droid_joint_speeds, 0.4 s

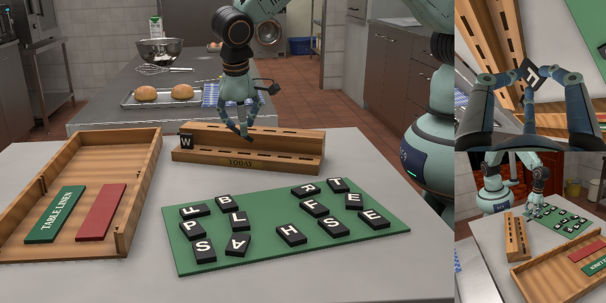R joints -10 37 86 -17 60 -12, 537 38 138, -7 -25 -97, 84 50 -19, 34, tips 0 -22 145, 24 11 147, -24 12 147. Torso joints 311. Base. Camera 594 1052 481, -2 -93 -37, -100 4 -4

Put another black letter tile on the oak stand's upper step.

[0.11, 0.08, -0.18, -0.13, 0.18, 1.57, 0.86, 0.000, 0.000, 0.000, 0.000, 0.000, 0.000, 0.000, 0.000, 0.000, 0.000, 0.000, 0.000, 0.000]
